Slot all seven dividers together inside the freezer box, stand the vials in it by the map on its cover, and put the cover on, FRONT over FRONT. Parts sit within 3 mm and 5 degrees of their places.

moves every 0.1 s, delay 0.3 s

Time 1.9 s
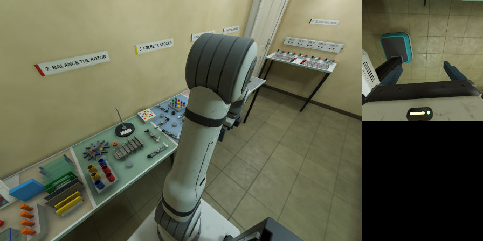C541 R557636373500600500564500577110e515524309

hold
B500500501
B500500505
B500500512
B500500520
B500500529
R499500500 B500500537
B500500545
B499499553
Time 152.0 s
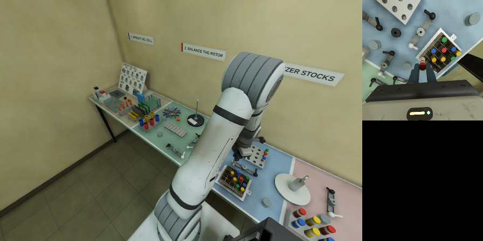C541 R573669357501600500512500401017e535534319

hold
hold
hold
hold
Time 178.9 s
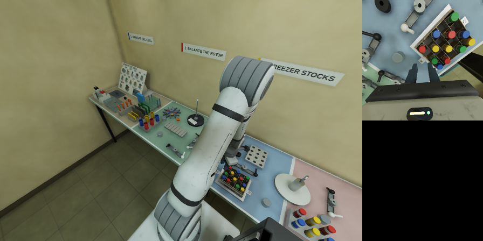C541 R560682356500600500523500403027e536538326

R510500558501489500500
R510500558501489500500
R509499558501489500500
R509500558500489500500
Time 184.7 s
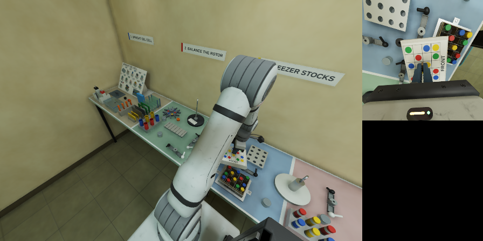C541 R575668363500600500465500406004e536535321

R501508460499517500500
R500522474499511500500
R500530489499505500500
R500526497
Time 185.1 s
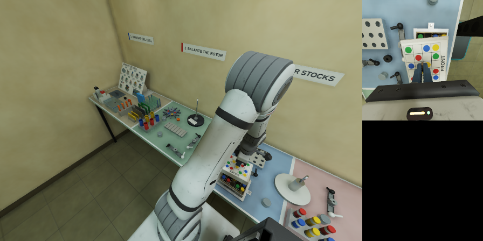C541 R575669346500600501444501417004e535532314

R500515499
hold
hold
hold
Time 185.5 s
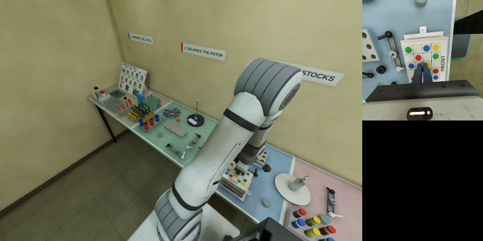C541 R575679341500600500438500422004e541536315

R500500500
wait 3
R500502500
R501504500
R501506500
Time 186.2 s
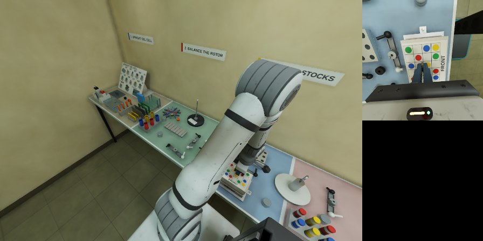C541 R575679341500600500438500421004e543537316

R501505500
R500503500
hold
hold
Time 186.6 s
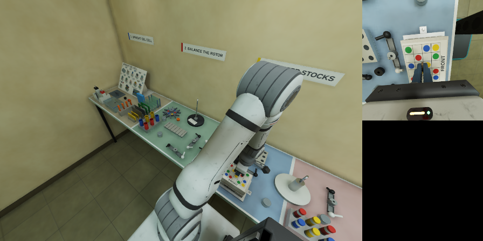C541 R575681341500600500438500421004e544538317

R500502500
R500504500
R500505500
R500504500
hold
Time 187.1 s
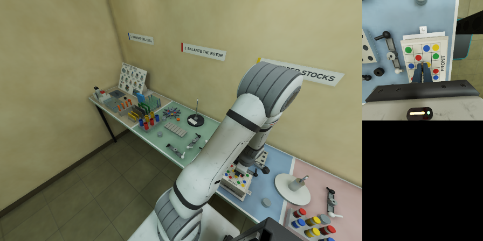C541 R576682341500600500438500421004e545538318

R500501500
hold
hold
R500502500500500500532
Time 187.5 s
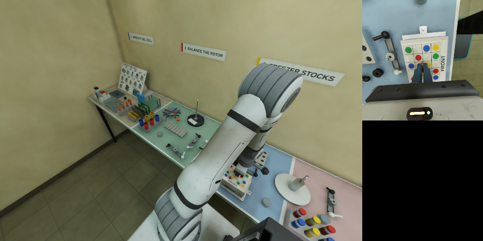C541 R576683341500600500438500421004e546539318

hold
hold
R500500500
hold
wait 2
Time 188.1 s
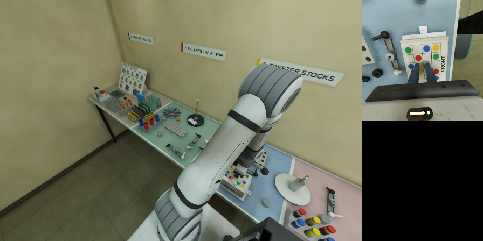C541 R575684341500600500438500421022e546540318

hold
R500494500
R500485500
R500470500
R499456500
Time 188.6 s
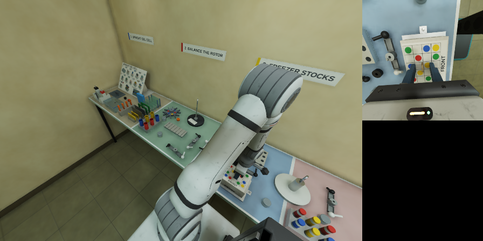C541 R576684341500600500438500421036e546539318

R499447500
R499447500
R500456500
R500469500
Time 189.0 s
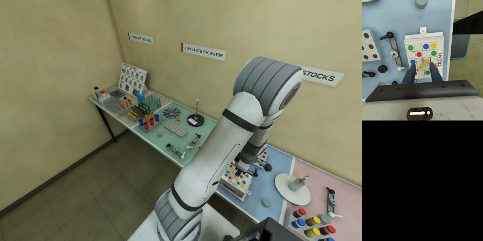C541 R576673341500600500438500421036e539533313

R500483500
hold
R500499500
hold
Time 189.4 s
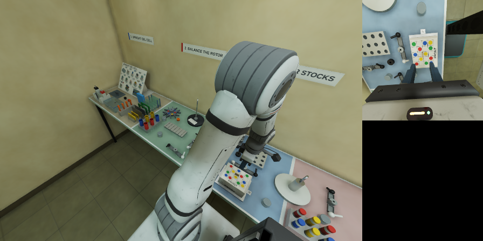C541 R576655341500600500438500421036e527526304

hold
hold
hold
hold
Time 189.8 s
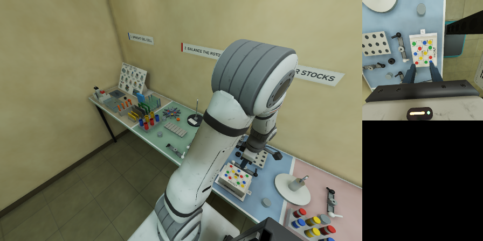C541 R575654341500600500438500421036e526525304

hold
hold
hold
hold
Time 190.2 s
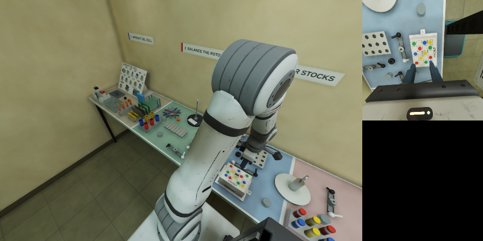C541 R575654341500600500438500421036e526525304

hold
hold
hold
hold
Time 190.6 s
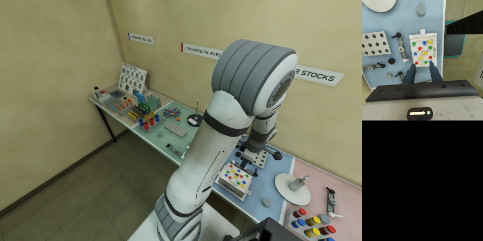C541 R575654341500600500438500421036e526525304

done
